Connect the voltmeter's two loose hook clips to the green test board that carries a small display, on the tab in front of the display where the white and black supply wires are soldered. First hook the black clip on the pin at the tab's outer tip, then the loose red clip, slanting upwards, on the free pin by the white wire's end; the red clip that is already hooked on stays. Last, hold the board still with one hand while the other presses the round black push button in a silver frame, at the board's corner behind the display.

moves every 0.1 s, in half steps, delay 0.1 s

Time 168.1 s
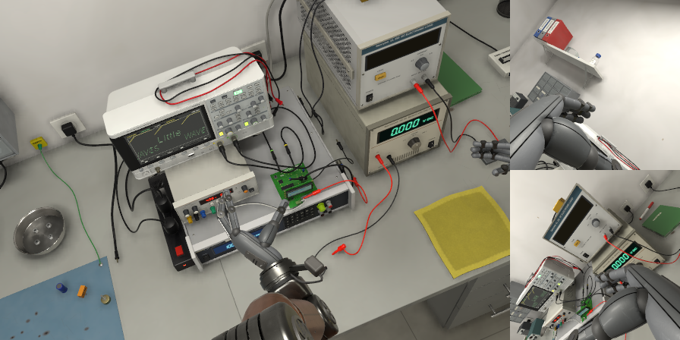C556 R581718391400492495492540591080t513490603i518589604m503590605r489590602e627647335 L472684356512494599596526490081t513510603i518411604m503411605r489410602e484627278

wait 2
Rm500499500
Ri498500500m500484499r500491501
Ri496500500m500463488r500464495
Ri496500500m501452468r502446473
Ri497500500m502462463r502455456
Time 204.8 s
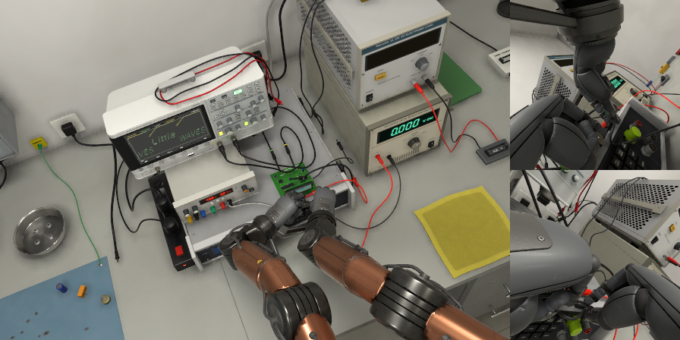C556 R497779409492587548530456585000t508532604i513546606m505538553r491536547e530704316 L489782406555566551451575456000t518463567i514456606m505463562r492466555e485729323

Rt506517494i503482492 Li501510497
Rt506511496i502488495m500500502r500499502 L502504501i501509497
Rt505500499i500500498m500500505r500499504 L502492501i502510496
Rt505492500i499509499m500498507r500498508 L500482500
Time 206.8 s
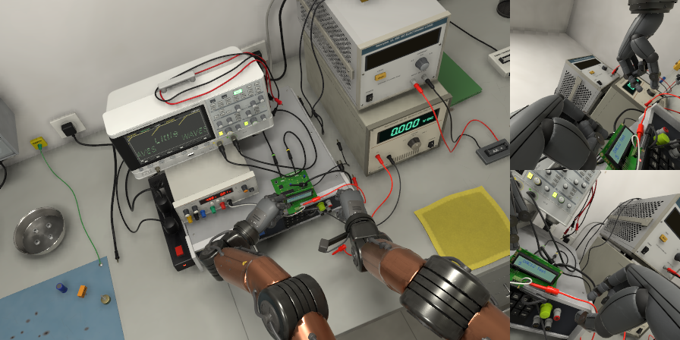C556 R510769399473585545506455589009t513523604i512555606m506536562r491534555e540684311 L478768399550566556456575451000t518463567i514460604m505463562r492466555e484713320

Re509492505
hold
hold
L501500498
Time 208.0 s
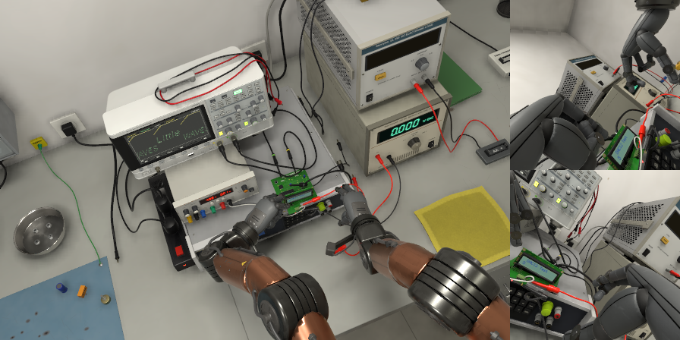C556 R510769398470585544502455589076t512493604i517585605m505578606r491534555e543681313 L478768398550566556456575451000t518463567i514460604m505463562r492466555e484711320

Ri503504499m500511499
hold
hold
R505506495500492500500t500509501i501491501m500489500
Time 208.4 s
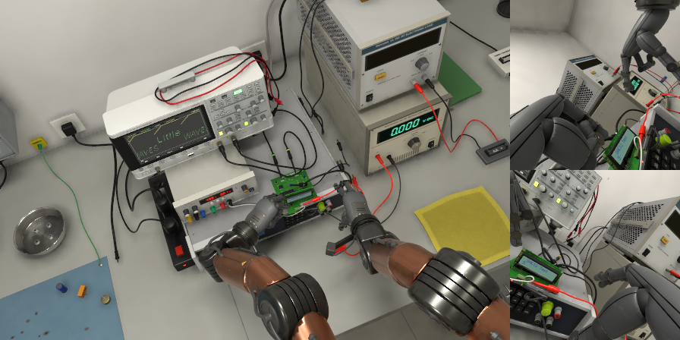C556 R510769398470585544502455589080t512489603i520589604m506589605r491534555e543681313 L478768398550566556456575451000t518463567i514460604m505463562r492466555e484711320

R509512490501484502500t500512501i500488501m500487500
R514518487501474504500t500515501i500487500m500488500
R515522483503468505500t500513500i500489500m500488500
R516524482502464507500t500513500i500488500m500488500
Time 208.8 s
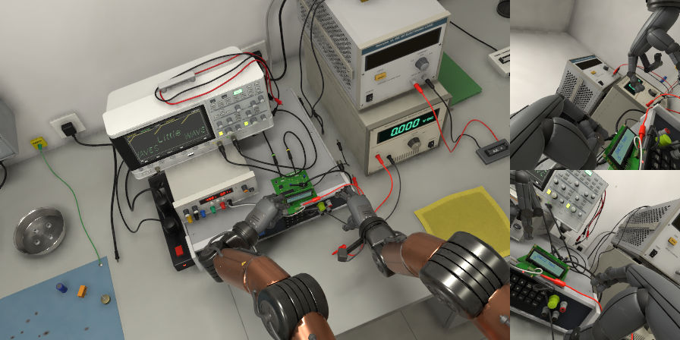C556 R512772396463584539490454588061t512502604i520576605m505576605r491534555e548680318 L478768398550566556456575451000t518463567i514460604m505463562r492466555e484711320

R514524481502464507500t500513500i500487500m500488500
R515524483502464507500t500512500i500488500m500488500
R516524482502464507500t500501500i500499500m500499500
R516524482502464507500t501505499i500498499m500497499r500500499
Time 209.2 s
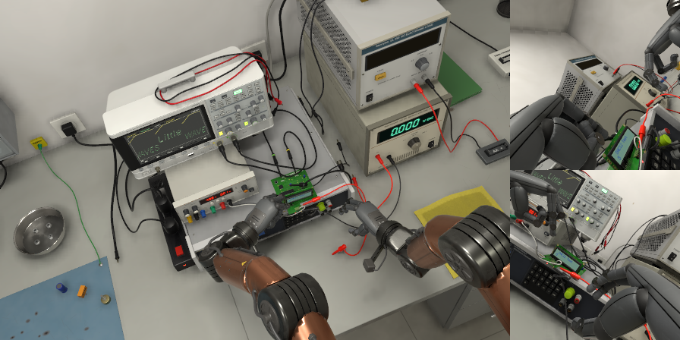C556 R515777391450581529470452582033t512516604i520562605m505562605r491534555e557683330 L478768398550566556456575451000t518463567i514460604m505463562r492466555e484711320

R514526481503464505500t500503500i500496500m500496500r501500500
R513526483503464505500i500495500m500495500r500500501
R513524483503464505500t500503500r500500501
R513520485501470504500t500504500r499500500e514528525
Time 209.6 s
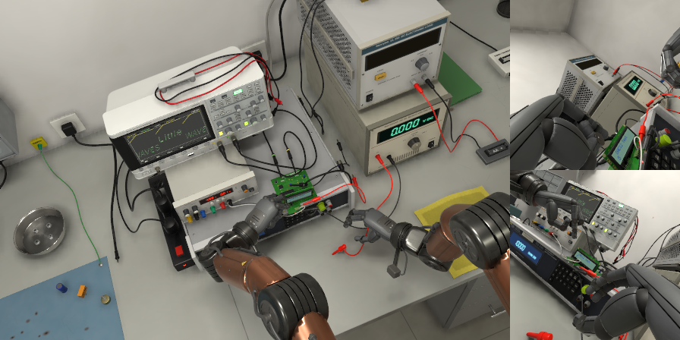C556 R518783386439578514449448569026t513519604i520559605m505558605r492534556e565690340 L478768398550566556456575451000t518463567i514460604m505463562r492466555e484711320

R510514488501478504500t501510498i499496499m500496499r500500498
R504508493499488502500t500501500i500499500m500499500r500500499
R502502499t500506499i500495499m500496499r500500499
Rt499496501i501501501m500502501r500500501
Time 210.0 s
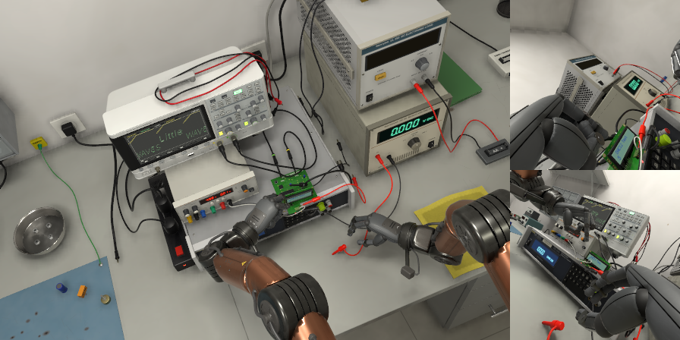C556 R519786385437577508443447563019t513525604i520556605m505556605r491534555e566693343 L478768398550566556456575451000t518463567i514460604m505463562r492466555e484711319

hold
R500502500
R496520501499496502500i500501500m500501500
R489538503499492502500
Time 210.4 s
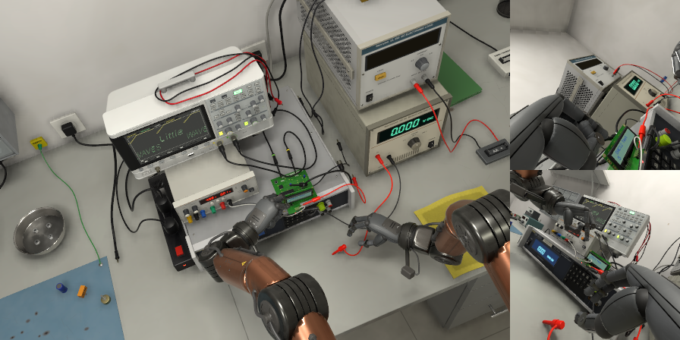C556 R519786385437577508443447563023t512522604i520557606m506558605r491534555e566694343 L478768398550566556456575451000t518463567i514460604m505463562r492466555e484711319

R486548504499492502500
R487544503499492502500
R494526500
hold
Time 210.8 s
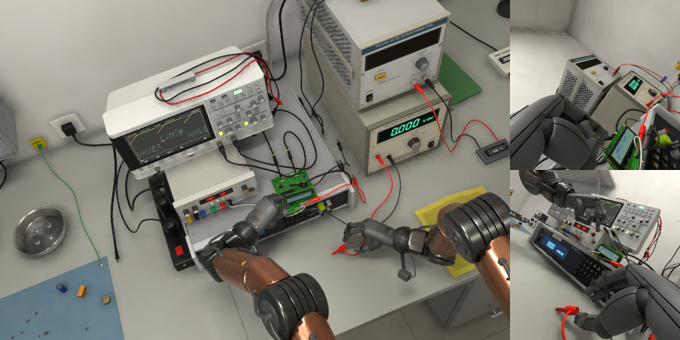C556 R516796385435576503440447560023t512522604i520557605m505558605r491534555e565703347 L478768398550566556456575451000t518463567i514460604m505463562r492466555e484711319

R501500498
hold
R498502499
R493508502500498500500
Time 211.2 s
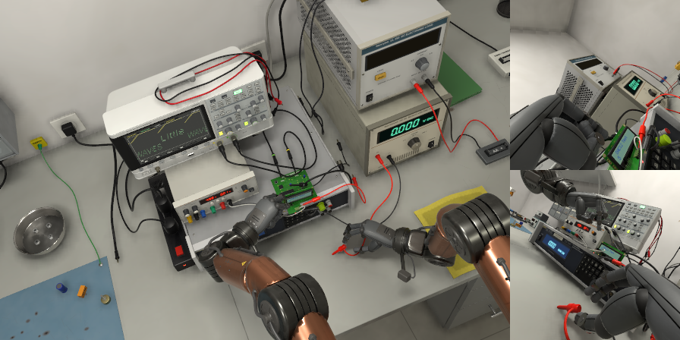C556 R516796385435576503440446560023t512522604i520557605m505558605r491534555e565704347 L478768398550566556456575451000t518463567i514460604m505463562r492466555e484711319

R487516503
R483520501
R483518501
R489510501499498502500
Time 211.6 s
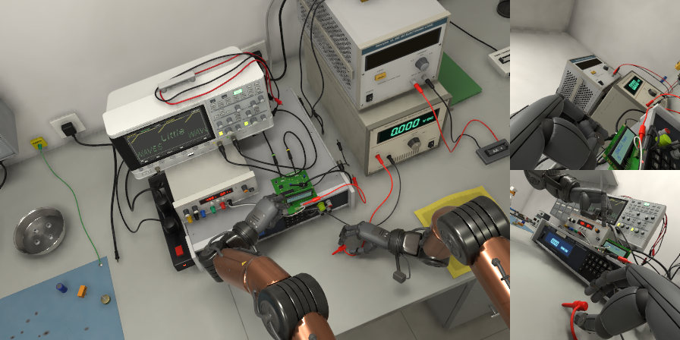C556 R513800386435576502440447559023t512522604i520557605m505558605r491534555e563707348 L478768398550566556456575451000t518463567i514460604m505463562r492466555e484711319

hold
R500500500
hold
Rt500505500i500494500m500495500
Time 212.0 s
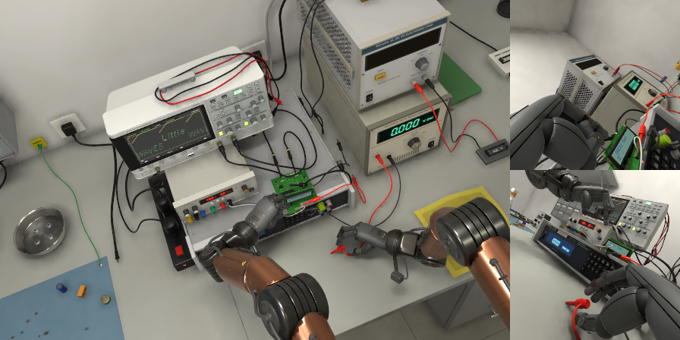C556 R512801386434575502440446559023t512522604i520557605m505558605r491534555e563709348 L478768398550566556456575451000t518463567i514460604m505463562r492466555e484711319

hold
R499498498t500505500i500494500m500495500
Rt500505500i500494500m500495500
Rt500504500i500494500m500495500
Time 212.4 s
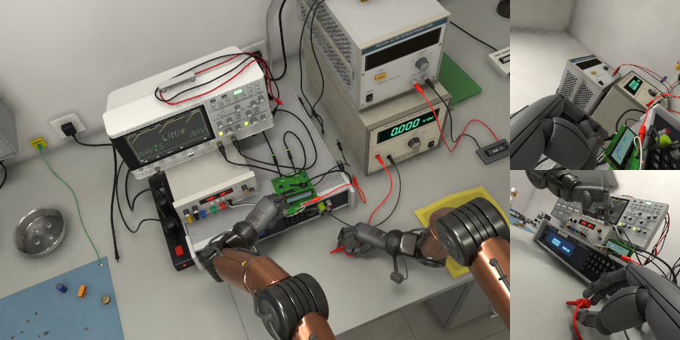C556 R512801386434575502440446559013t512526604i520551606m505553605r491534555e563709348 L478768398550566556456575451000t518463567i514460604m505463562r492466555e484711319

Rt500504500i500494500m500495500
Rt500505500i499493500m500495500
Rt501505499i499497499m500498499
Rt502515494i498494496m499494496r500500498
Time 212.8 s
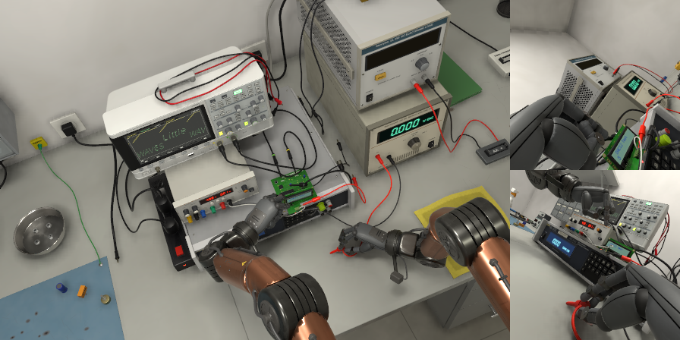C556 R512800386434575502440446559006t512529605i520546606m506549606r491534555e563709348 L478768398550566556456575451000t518463567i514460604m505463562r492466555e484711319

R501500498t503524489i497490495m499490494
Rt502521490i498491495r500500497e491500495
Rt502516494i498491497m500490496
Rr500500498
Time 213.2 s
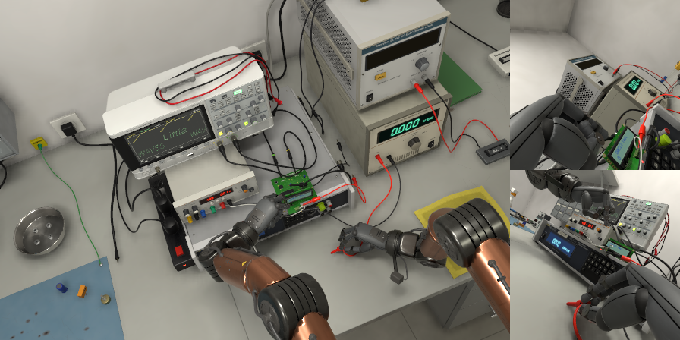C556 R512801385434576502440446559001t513533604i520545605m505549605r491534553e562709348 L478768398550566556456575451000t518463567i514460604m505463562r492466555e484711319

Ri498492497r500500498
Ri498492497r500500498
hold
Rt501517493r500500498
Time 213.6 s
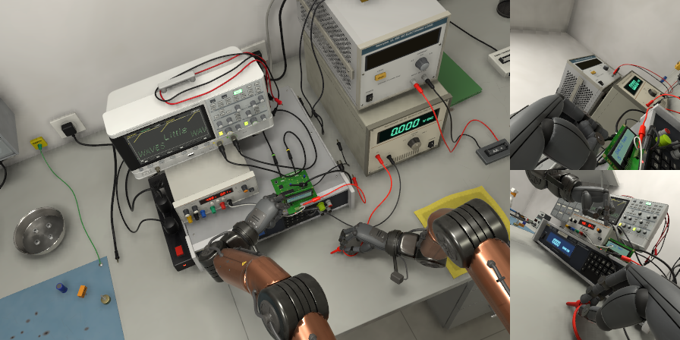C556 R512800385434575502440446559002t513532604i520544605m506549606r491534551e562709348 L478768398550566556456575451000t518463567i514460604m505463562r492466555e484711319

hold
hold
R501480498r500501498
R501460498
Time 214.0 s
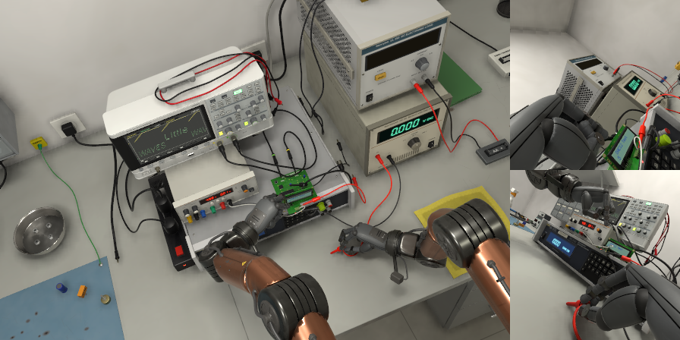C556 R512800385434576502440446559002t513532604i520544605m506549606r491534549e562709348 L478768398550566556456575451000t518463567i514460604m505463562r492466555e484711319

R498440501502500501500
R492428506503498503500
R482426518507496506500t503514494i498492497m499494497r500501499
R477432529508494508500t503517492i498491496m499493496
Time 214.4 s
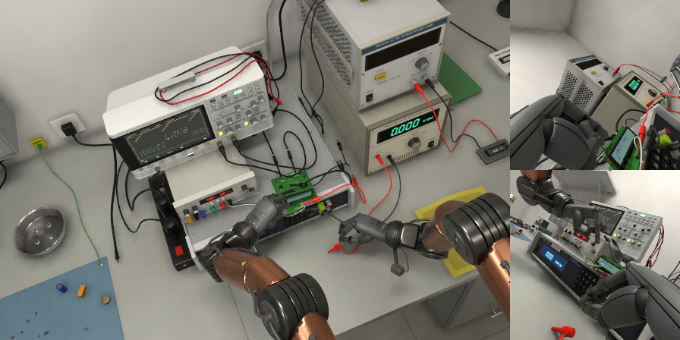C556 R511787386433574502440444557000t512538602i519542604m506543603r491535548e564700345 L478768398550566556456575451000t518463567i514460604m505463562r492466555e484711319

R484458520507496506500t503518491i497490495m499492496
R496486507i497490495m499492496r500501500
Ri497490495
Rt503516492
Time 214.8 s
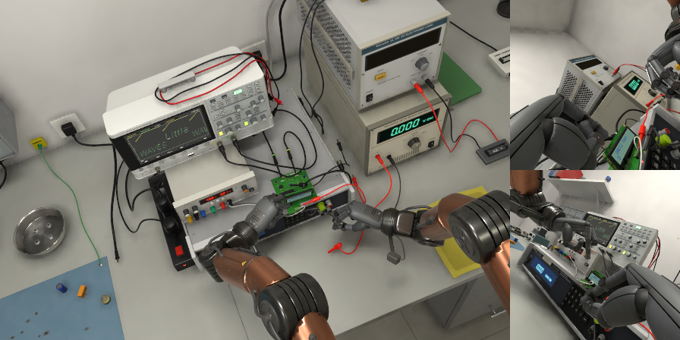C556 R508779390431572504440440554000t512540602i519542605m505543603r491536547e565696344 L478768398550566556456575451000t518463567i514460604m505463562r492466555e484711319

R501502498t502512494i498492497m499495497r500500499
R505512495502500499500t501503497i499499499m499501499r500499502
R510524494t501489501i500510501m500510501r500499504
R515536492503500497500t500482502i502514501m500514502r500498508
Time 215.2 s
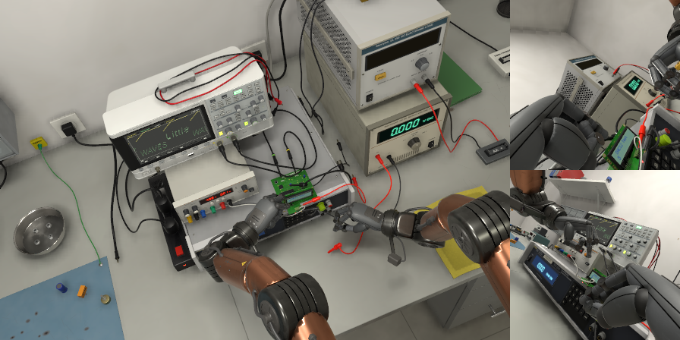C556 R509781389431572504440440553000t512539601i520542605m504544603r491536547e565696344 L478768398550566556456575451000t518463567i514460604m505463562r492466555e484711319

R515544490505500497500
R516546488507500498500t500489502i500509501r500499505
R515546490507500498500i499504500
R508540492505500497500m501500500
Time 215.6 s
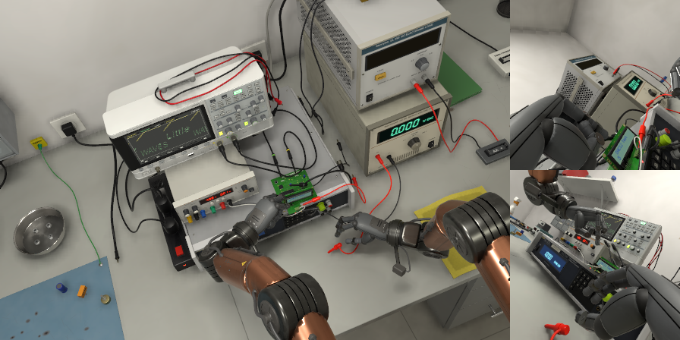C556 R512792387433574508439439550022t513522604i521556606m504557605r491534555e565704347 L478768398550566556456575451000t518463567i514460604m505463562r492466555e484711319

R499534496t500500501i499500500
R492526498
R490520499t500501500
R487516501e484516498
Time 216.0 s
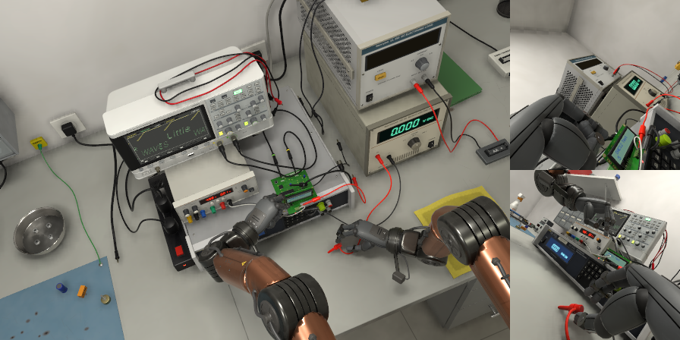C556 R512798387433574508438439550022t513522605i520556606m505556605r491534555e564709348 L478768398550566556456575451000t518463567i514460604m505463562r492466555e484711319

R487514501
R487510501
R494508500
R498504501
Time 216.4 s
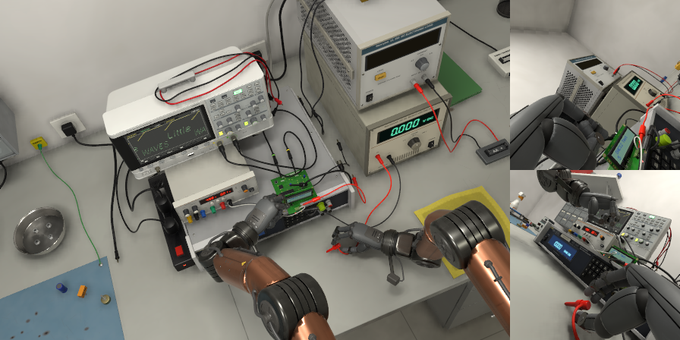C556 R509801387433574508438439550021t513522604i520556606m505556605r491534555e561712348 L478768398550566556456575451000t518463567i514460604m505463562r492466555e484711319

hold
hold
R498498499t500502500i500496499m500498500
Rt500504500i500493499m500495500
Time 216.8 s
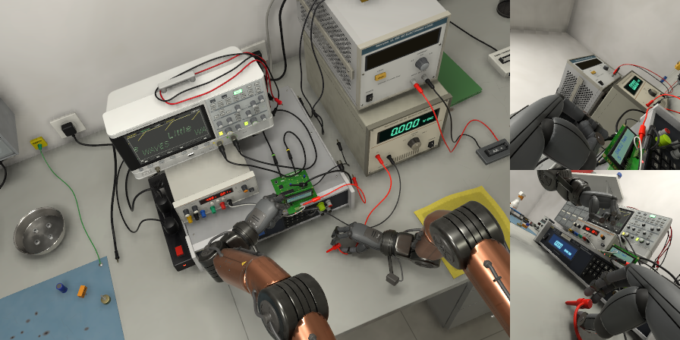C556 R509801387433574508438439550021t513523604i520556606m505556605r491534555e561713348 L478768398550566556456575451000t518463567i514460604m505463562r492466555e484711319

Ri500494500
R500500500t500504500i500495500m500495500
Rt500504500i500495500m500495500
Ri500494500m500495500
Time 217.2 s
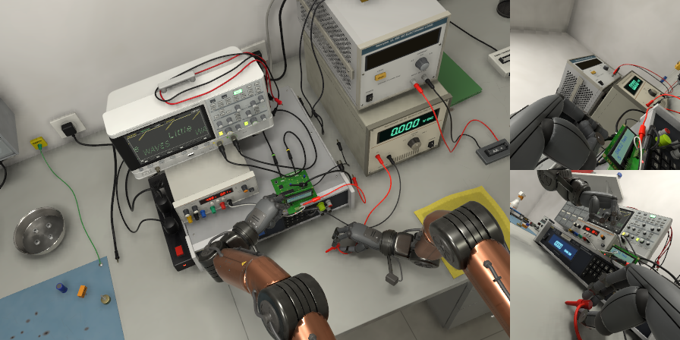C556 R508801387433574508438439550011t513527604i520549605m505551605r491534555e561713348 L478768398550566556456575451000t518463567i514460604m505463562r492466555e484711319

Rt500504500i500495500m500495500
Rt500499500i500495500m500499500
Rt500510497i498495498m500495498r500500499
Rt502520493i497490496m499490495r500500497
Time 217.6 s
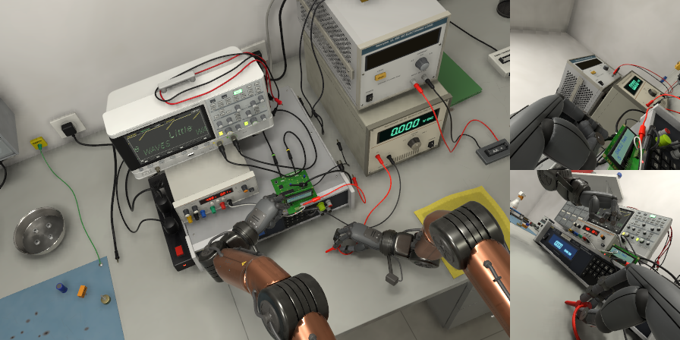C556 R508801387433574508438439550006t513527605i521545606m505548606r491534555e561713348 L478768398550566556456575451000t518463567i514460604m505463562r492466555e484711319

Rt502524491i497489495m499488494
Rt502519493i498491496m499491495
Rr500500498
Rm499490495r500500498
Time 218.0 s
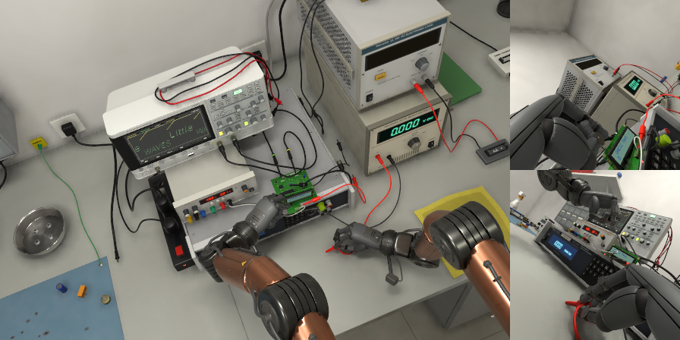C556 R508801387433574508438439550002t513530604i521544605m505547605r491534553e561713348 L478768398550566556456575451000t518463567i514460604m505463562r492466555e484711319

Rr500500498
hold
Rr500500498
hold
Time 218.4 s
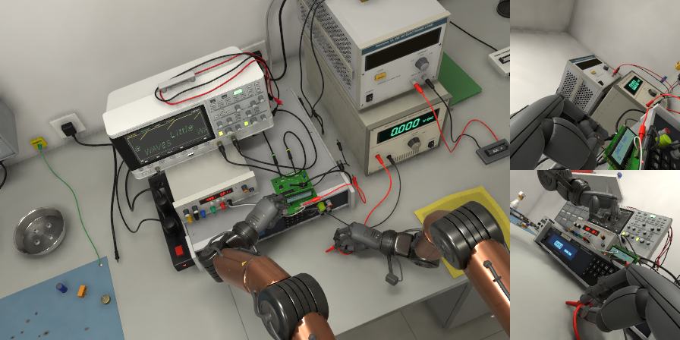C556 R508801387433574508438439550002t513530604i520543605m505547605r492534550e561713348 L478768398550566556456575451000t518463567i514460604m505463562r492466555e484711319

hold
R501488498t502517494m500491496r500501498
R501478498t501516494i498493497
R501464498t501515494
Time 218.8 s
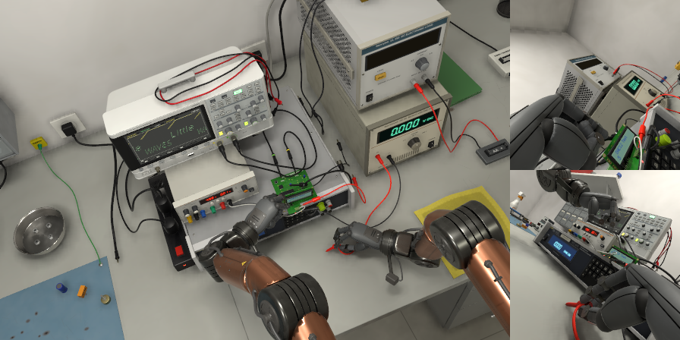C556 R509799387433574509438439550002t513531604i520543605m505548606r491535548e561710348 L478768398550566556456575451000t518463567i514460604m505463562r492466555e484711319

R501456498502500501500r500501499
R495446503504500501500
R491440510506498502500
R487434517507498504500
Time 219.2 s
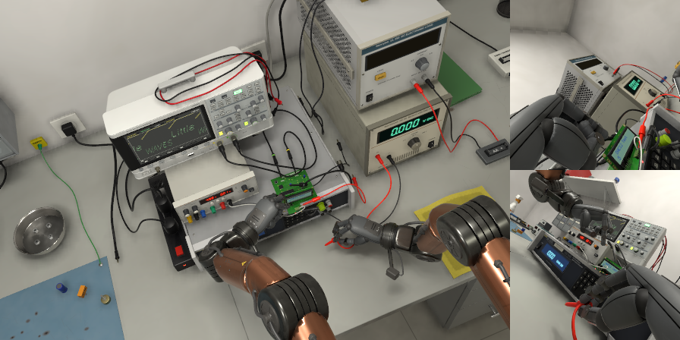C556 R508790388433574510439438549002t513531604i521543605m505548606r491536547e562704346 L478768398550566556456575451000t518463567i514460604m505463562r492466555e484711319

R483430524509498505500e503462482
R480430526509498505500t501516494e501466482
R480432526509498505500
R480444534509500505500
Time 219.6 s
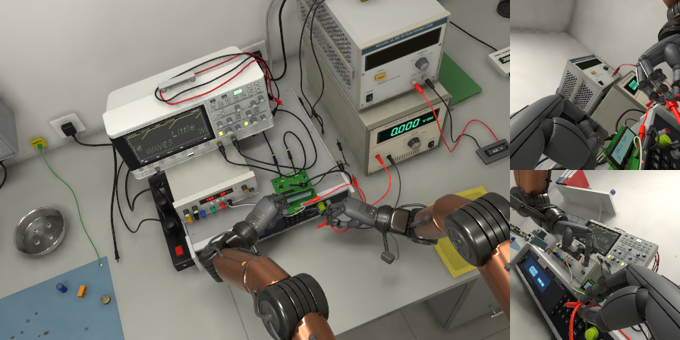C556 R504775393430571513440433543002t513531604i521543605m505548606r491536547e564696343 L478768398550566556456575451000t518463567i514460604m505463562r492466555e484711319

R478458542509500505500t502517494i497492497m499489495
R479478546507500504500
R480496548505500504500t502517493
R484504541t501518493i497491496
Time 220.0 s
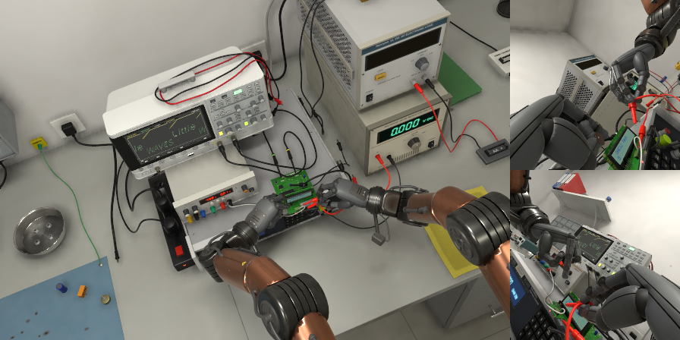C556 R499768404428567517442428539001t514532604i520543605m504547606r491536547e564697344 L478768398550566556456575451000t518463567i514460604m505463562r492466555e484711319

R489504530502500501500
R496500515502500501500t501518492m501489494
R499500504t502519492i498490496
Rm500488494
